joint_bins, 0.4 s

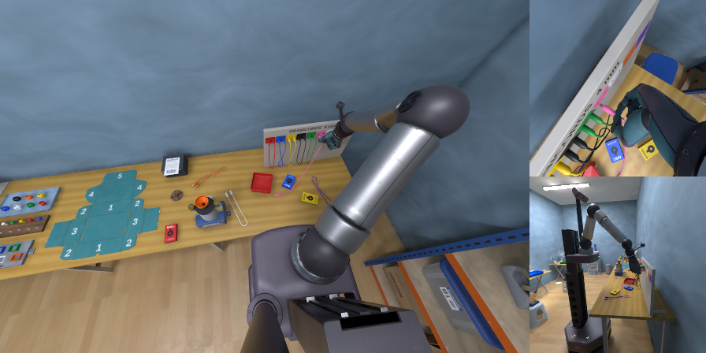R joints 45 48 24 91 -16 27 70, 586 -197 222, 26 61 -75, 23 -79 -56, 0, tips 18 39 107, 19 51 108, 7 45 62, -10 44 56, -22 42 50. Torso joints 792. Base. Camera 10 145 902, 51 -5 -86, -10 -99 0

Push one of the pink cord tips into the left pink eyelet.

120 131 123 118 129 134 135 0 128 129 127 128 127 127 128 128 128 128 128 128 128 128 128 128 128 128 128
